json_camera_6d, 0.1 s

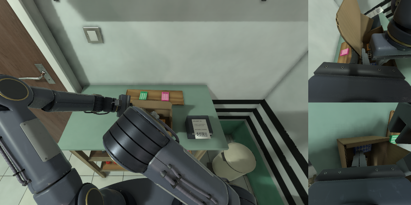R -73 121 785, -3 14 99, -2 -99 14, 0. L -65 31 735, 88 13 46, -9 99 -10, 9. Base. Head 0 50. Camera 725, 0 -64 -77
{"right": {"position": [-0.073, 0.121, 0.785], "rotation": [-0.999, 0.021, -0.029, -0.024, -0.990, 0.141], "gripper": 0.000}, "left": {"position": [-0.065, 0.031, 0.735], "rotation": [0.467, -0.047, -0.883, -0.092, 0.991, -0.102], "gripper": 0.009}, "base": [0.000, 0.000, 0.000], "head": [0.001, 0.873]}

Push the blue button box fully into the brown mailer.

{"right": {"position": [-0.074, 0.126, 0.800], "rotation": [-0.999, 0.019, -0.031, -0.023, -0.990, 0.140], "gripper": 0.005}, "left": {"position": [-0.067, 0.033, 0.738], "rotation": [0.476, -0.059, -0.878, -0.089, 0.989, -0.115], "gripper": 0.000}, "base": [0.000, 0.000, 0.000], "head": [0.002, 0.872]}
